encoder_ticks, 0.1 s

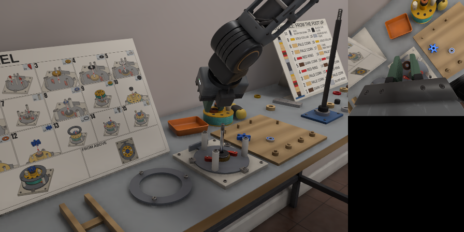R joints -42 31 104 -55 48 -67, 501 243 884, 54 -34 -77, -53 -85 0, 21. Torso joints 425. Base. Camera 57 778 1119, 68 -63 -36, -68 -73 -1
1569,2400,3226,1422,2599,1291,21,425,0,0,2048

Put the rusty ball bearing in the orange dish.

1635,2467,3139,1419,2592,1255,17,425,0,0,2048
